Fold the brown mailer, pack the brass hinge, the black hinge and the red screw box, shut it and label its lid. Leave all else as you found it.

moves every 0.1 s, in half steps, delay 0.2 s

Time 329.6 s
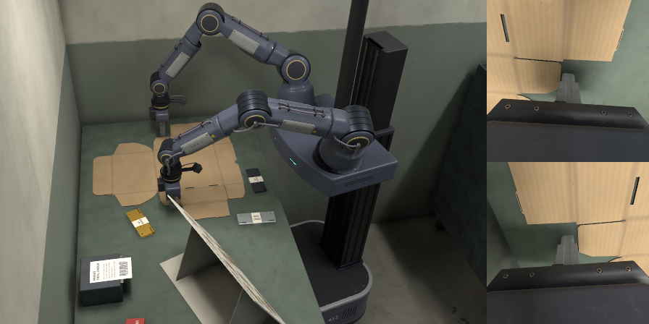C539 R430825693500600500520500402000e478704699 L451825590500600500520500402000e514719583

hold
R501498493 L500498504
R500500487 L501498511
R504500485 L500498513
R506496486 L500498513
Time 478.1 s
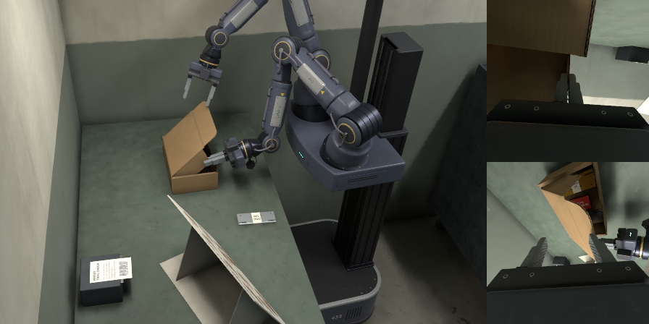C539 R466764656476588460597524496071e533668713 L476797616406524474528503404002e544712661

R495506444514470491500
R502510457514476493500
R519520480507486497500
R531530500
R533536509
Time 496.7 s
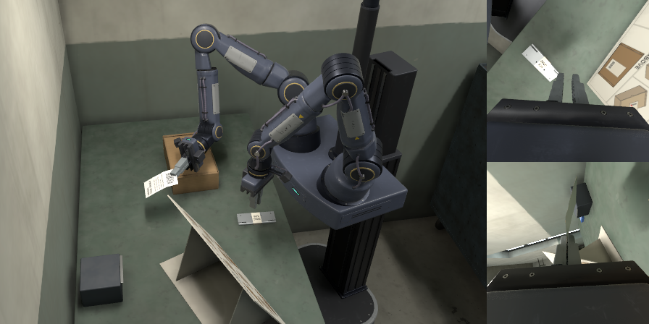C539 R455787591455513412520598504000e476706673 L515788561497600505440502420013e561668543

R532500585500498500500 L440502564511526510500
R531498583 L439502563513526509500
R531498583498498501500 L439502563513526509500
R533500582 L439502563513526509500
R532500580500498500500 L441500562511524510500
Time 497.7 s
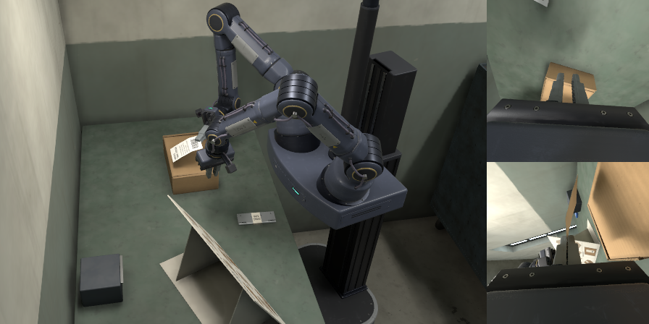C539 R471787637456513411521598505000e491701697 L480790596489595531409503459013e535686543

R507498514 L445500557511524508500
L468500535507514505500
L492500511504504503500
hold
hold
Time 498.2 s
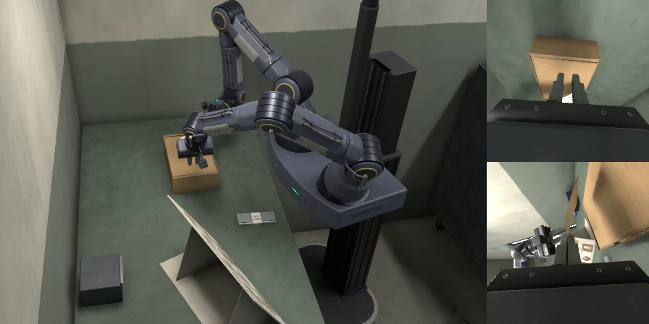C539 R474787645457513411521598505000e493701699 L467791609491591541403501476013e526696545

hold
hold
R503498496 L503498496
hold
hold
L504498498
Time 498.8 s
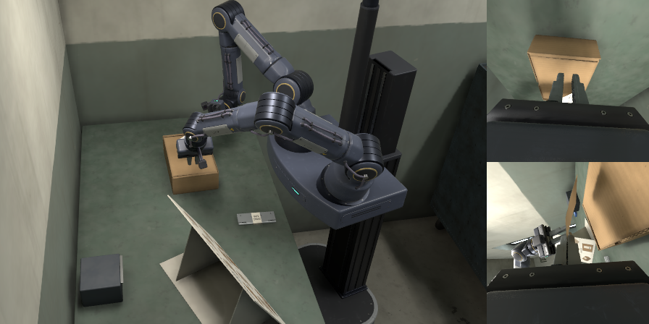C539 R474787645457513411521598504000e493701699 L467791609490591541403500476013e526696545

hold
R502498499
R504518500 L495498513
R505554502501500502500 L484502541
R506564504 L477504562
R505542502 L475506568
R504520498 L476504565501500502500
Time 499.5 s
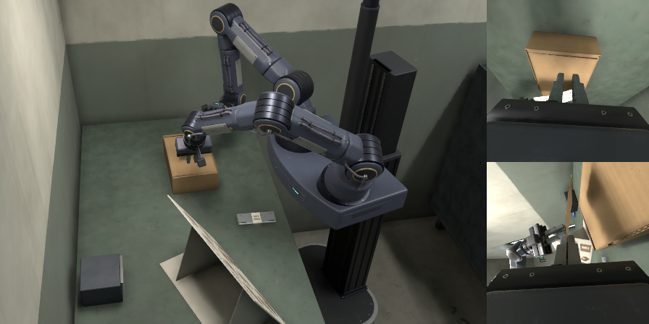C539 R474795645457513411520598505000e489711702 L465791615490591541403500476013e523698551

R504514498 L477504562
R504516498 L478508564
R503516501 L478516564
R502512499 L481528558
L485542547
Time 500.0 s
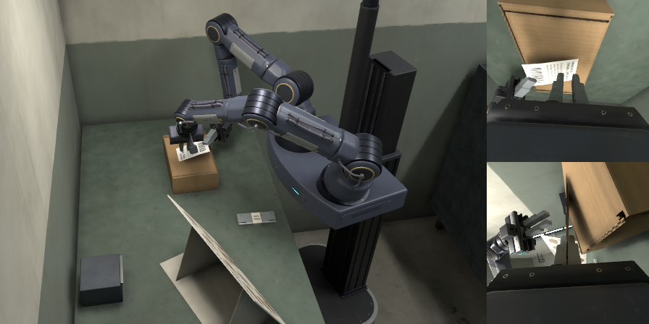C539 R475801645456513411520598505000e487717703 L457793633490591541403500477013e517707566

L492546530
R504498498 L499538512
L501528502
L502516499
L504508498
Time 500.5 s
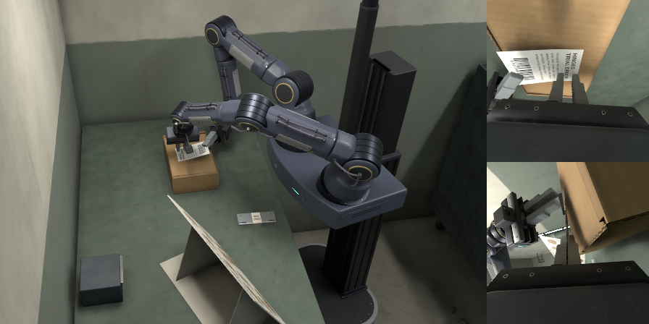C539 R475802645456513411520598505000e487718703 L454804642490591541403500477013e514715573

L504504498
hold
hold
R503498501500500500512
hold
hold
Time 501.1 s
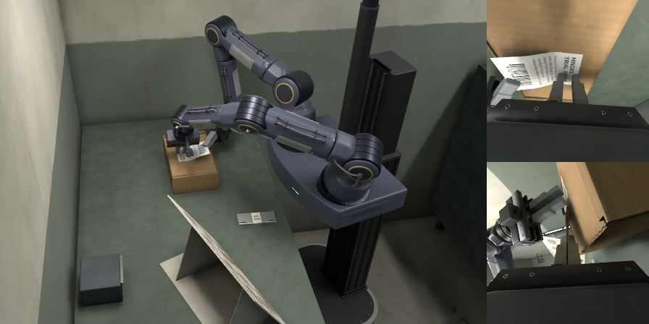C539 R475802645456513411520598505000e487718703 L454806642490590541403500476013e514717573

hold
hold
hold
R502496499
R502494499
R512492501504500500500
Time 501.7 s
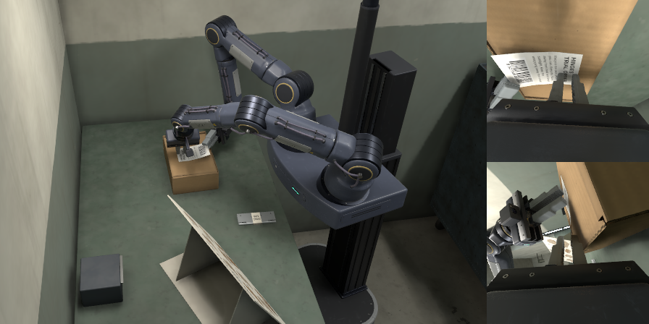C539 R475802645456513411520598505012e487717704 L454806642490590541403500476013e514717573

R530492508513502498500
R541492511521502497500
R541494511527502496500
R537500511530502497500
R534506515531504496500
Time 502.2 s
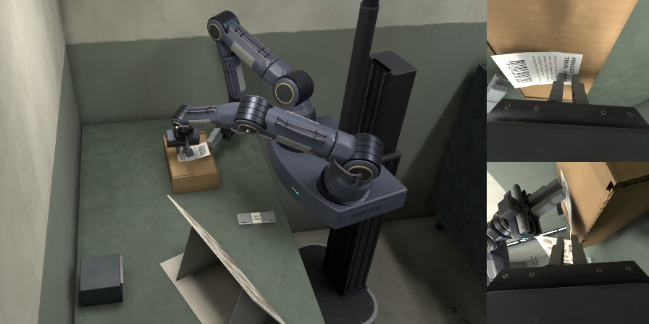C539 R481801647456524414522596516012e490709703 L454806642490590541403500476013e514717573

R527516518531504496500
R511526519530502497500
R499536516521500497500
R490542511
R488534508 L511504499
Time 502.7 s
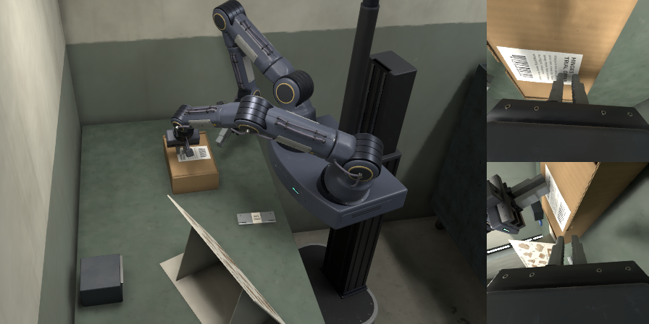C539 R486805652455548425526588541012e493702700 L454806642490590541403500476013e514717573

R495516503 L524504504
L538504506
L542504509
L542506509
L542506509499502498500
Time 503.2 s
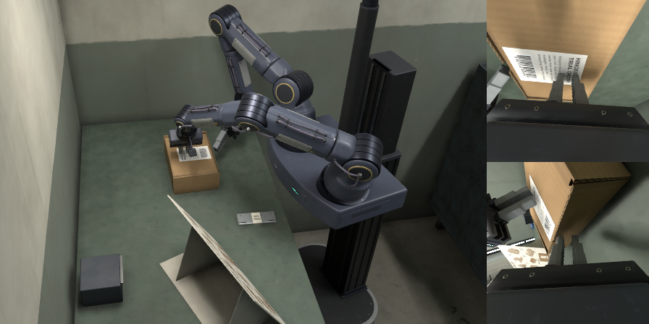C539 R484811653455550426526587542012e490707701 L459806643489590541403499476013e515713572

R500498500 L544506508
L542506509
L542508509
L542508509
L537508507
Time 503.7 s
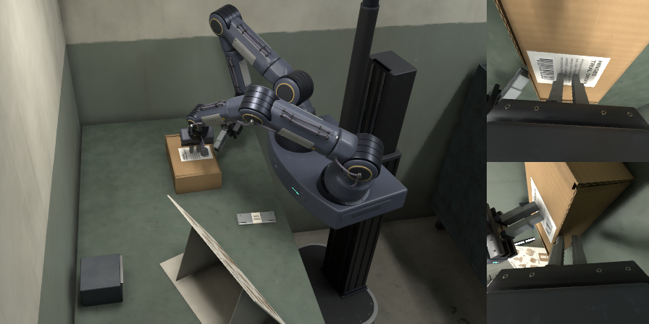C539 R485811653455550426526587542012e490707701 L467806645489590541403499477014e518708573

hold
L513506500
L509506500
hold
hold
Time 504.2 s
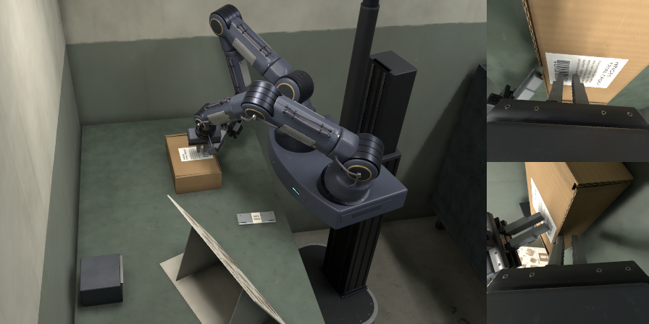C539 R485811653455550426526587542012e490707701 L472806646489590541403499477014e519706574

R513460518509502496500 L511470486
R524422540518500491540 L517436470499500498540
R531414556521500488540 L519422453497500499540
R530426568519500489540 L527434440492500497540
R528436577519500489540 L530448432489500496540
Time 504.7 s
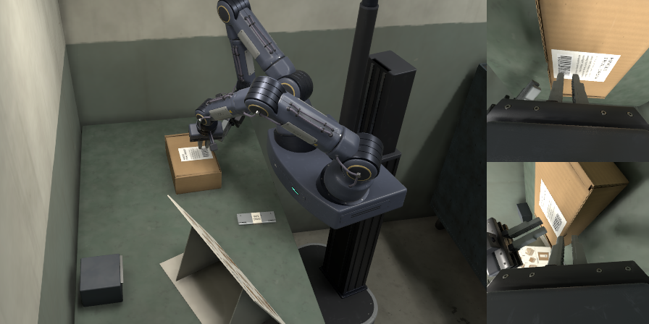C539 R488798661458560432531580551012e503686694 L475796640490591540403499477013e523697568

R527440584520500486540 L533458426489500496540
R527442584518500487538 L537464425488500497540
R527446580519500489500 L537462425488500497527
R519466549512500492500 L537462425488500497500
L536464423488500497500
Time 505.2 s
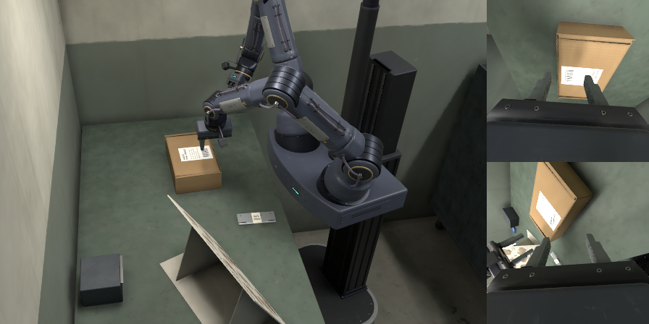C539 R495783681464574443539567563068e523670685 L483785622492595531403500477063e532686559

L534464424488500497500
L534464428488500497500
L523478456
R503498501
L502500499
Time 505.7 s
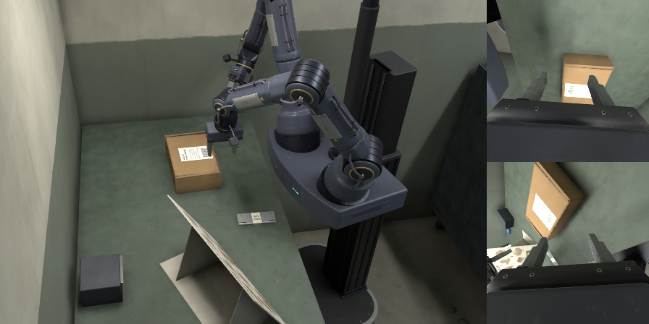C539 R496781685466577445540564565070e529667683 L492775602494598521403499477070e546675549

hold
hold
L504498498
hold
hold
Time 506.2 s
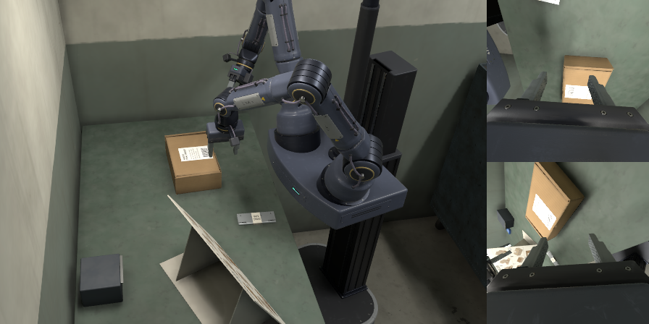C539 R496781685466577445540564565070e529667683 L492775602495598520403499477070e546675549

hold
hold
hold
hold
hold
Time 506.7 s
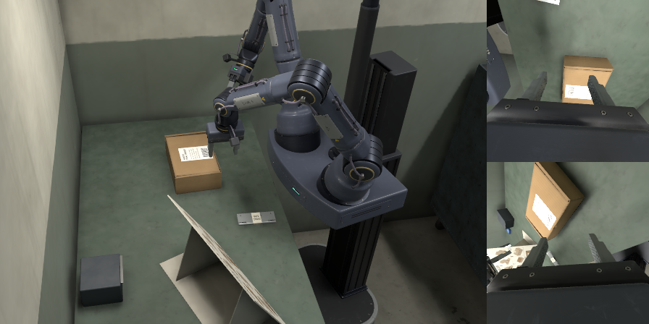C539 R496781685466577445540564565070e529667683 L492775602495598520403499477070e546675549

done
